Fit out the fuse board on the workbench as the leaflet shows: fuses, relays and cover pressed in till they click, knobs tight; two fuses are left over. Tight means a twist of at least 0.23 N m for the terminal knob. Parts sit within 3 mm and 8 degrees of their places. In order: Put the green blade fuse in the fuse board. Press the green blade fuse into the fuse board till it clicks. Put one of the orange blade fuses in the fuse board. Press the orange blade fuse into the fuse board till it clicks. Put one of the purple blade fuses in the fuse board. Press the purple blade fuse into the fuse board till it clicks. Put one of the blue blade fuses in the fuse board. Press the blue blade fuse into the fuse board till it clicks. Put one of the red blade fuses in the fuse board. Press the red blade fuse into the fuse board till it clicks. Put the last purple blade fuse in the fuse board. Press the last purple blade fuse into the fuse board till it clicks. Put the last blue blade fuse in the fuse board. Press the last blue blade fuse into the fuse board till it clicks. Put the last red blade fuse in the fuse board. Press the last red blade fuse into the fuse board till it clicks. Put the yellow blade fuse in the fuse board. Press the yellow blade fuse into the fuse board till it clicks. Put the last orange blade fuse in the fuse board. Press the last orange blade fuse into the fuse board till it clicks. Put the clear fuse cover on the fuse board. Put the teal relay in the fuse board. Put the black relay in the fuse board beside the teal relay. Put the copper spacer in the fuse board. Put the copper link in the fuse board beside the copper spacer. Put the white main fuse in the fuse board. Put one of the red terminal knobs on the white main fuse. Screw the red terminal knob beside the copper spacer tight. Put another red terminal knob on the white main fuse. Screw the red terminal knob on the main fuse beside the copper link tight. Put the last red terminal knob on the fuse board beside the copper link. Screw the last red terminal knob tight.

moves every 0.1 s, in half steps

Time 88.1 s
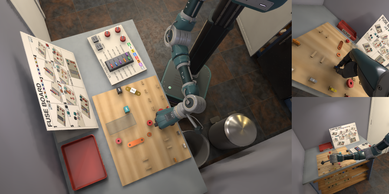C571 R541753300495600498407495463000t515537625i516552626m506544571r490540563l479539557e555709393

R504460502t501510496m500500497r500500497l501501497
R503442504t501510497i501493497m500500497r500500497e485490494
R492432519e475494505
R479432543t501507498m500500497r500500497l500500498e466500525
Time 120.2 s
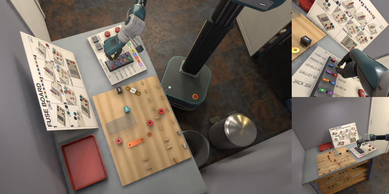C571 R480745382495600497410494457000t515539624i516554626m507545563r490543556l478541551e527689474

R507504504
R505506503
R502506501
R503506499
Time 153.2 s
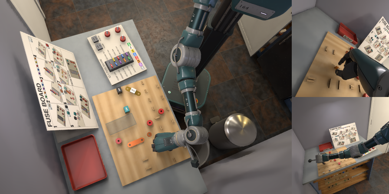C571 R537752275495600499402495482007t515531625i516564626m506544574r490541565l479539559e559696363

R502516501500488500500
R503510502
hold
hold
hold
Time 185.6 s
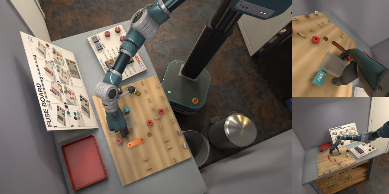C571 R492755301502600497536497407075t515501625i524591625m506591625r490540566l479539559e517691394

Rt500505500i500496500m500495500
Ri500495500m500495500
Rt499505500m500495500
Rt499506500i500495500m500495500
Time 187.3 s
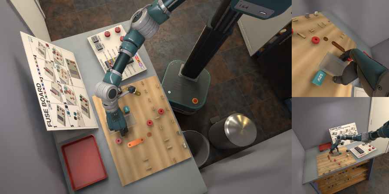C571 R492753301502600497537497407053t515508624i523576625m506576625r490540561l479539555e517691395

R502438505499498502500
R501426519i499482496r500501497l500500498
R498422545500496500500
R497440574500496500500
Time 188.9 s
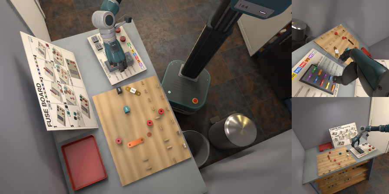C571 R488735372499600495546496411053t515508624i524575625m506576625r490543556l478542551e514674465

R500512566
R500520546
R501524523
R502520508
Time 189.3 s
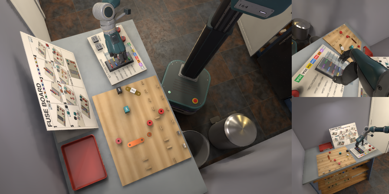C571 R487738383499600495547496412053t515508624i524575625m506576625r490543556l478542551e520676470

hold
hold
hold
hold
R503500499t501537492
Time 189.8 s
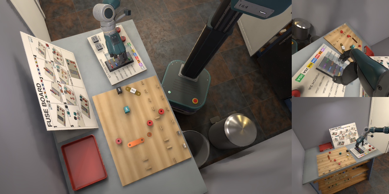C571 R488740383499600496547497412053t515508624i524575625m506576625r490543556l478542551e520677470

hold
hold
R503500499
hold
hold
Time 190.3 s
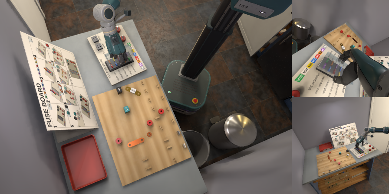C571 R488740383499600496547497412053t514508624i524575625m506576625r490543556l478542551e520677470

R501506498
R500516496
R498520495500502500500
R498518495
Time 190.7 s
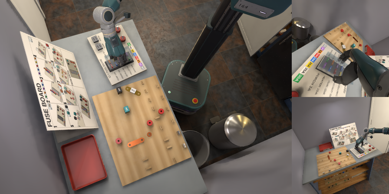C571 R487743382499600496546497411053t514508624i524575625m506576625r490543556l478542551e520678469

hold
R503502499
hold
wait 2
R503500499500504500500
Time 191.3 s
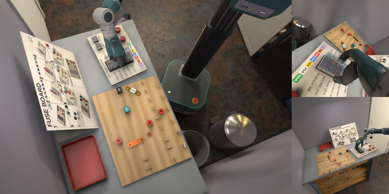C571 R487744382499600496546497411053t514508624i524575625m506576625r490543556l478542551e520679468

R503504502
R503506502
R502506501
R503508499
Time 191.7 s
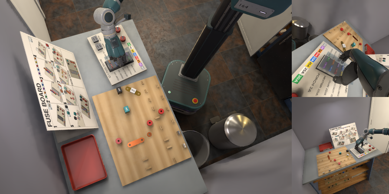C571 R487745382499600495544496410053t514508624i524575625m506576625r490543556l478542551e520679468

R503512499t503537492
R502518501
R503522502
R503522502
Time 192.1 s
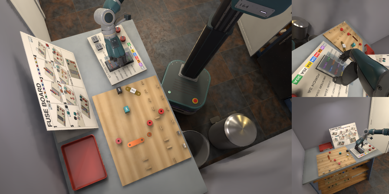C571 R487746382499600494544495411053t514507624i524574625m506574624r490543556l478542551e520680468

hold
hold
hold
hold
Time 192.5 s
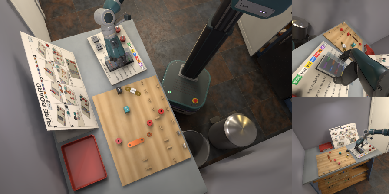C571 R487746382499600494544495411053t514507624i524574625m506574624r490543556l478542551e521680468

hold
hold
hold
hold
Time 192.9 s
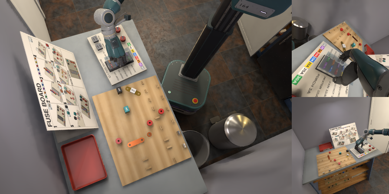C571 R487746382499600494544495411053t514507624i524574625m506574624r490543556l478542551e521680468

hold
hold
hold
hold
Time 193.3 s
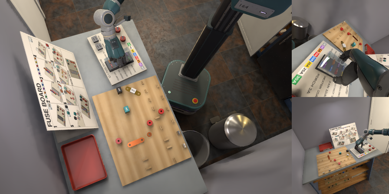C571 R487747381499600494544495410053t514507624i524574625m506575625r490543556l478542551e520680467

hold
R504502505
R503492506
R504492505e497488505
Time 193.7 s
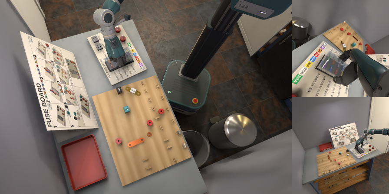C571 R487745382500600495544496411053t514508624i524575625m506576625r490543556l478542551e520680468

hold
R503498502
Rt505537493i498482496m500482494
hold
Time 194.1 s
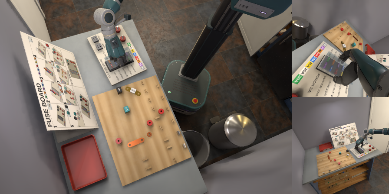C571 R487745382499600496544496411053t514508624i524575625m507576625r490543556l478542551e520679468

hold
R501494503
R501490503499502502500
hold
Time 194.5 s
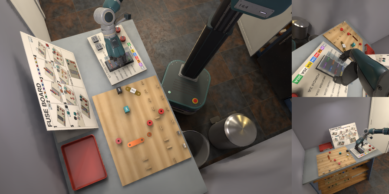C571 R487744382499600495544497410053t515508624i524575625m507576625r490543556l478542551e520678469

hold
hold
hold
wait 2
R502504497500498500500
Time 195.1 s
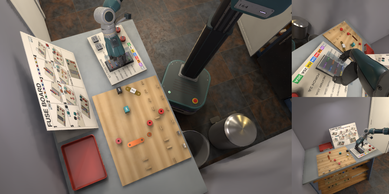C571 R487744382498600495544496410053t516508624i524575625m507575625r490543556l478542551e520678469

R500510496500494500500
R500510496
R501508498t501537493
R502510501
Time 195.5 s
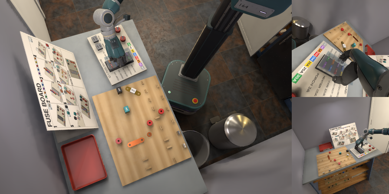C571 R487746381499600495546496411053t516508624i524575625m507575625r490543556l478542551e520679467

R502510501
R502512501
R503512502
R503508502
